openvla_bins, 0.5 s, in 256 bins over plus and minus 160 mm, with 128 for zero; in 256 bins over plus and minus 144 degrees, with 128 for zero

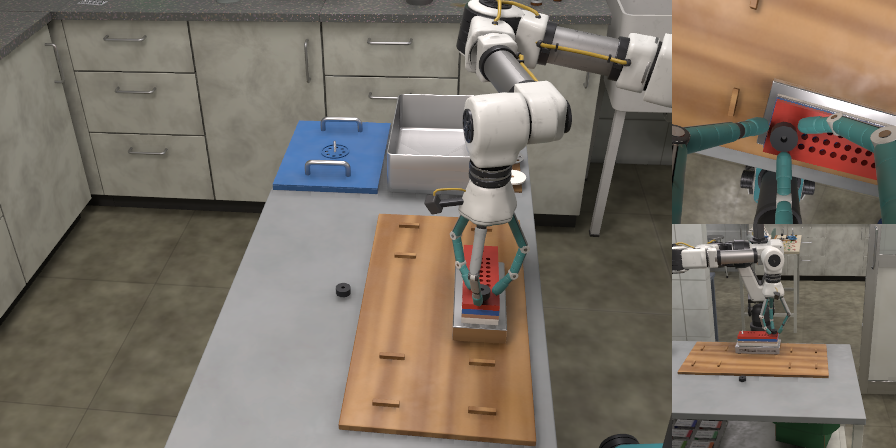R 229 103 1239, 5 83 56, 39 -53 75, 32, tips 0 -23 199, 19 11 199, -19 11 199. Camera 889, -4 -83 -56

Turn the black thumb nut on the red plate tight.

128 128 128 130 160 150 10 128 136 127 119 123 126 137 123 126
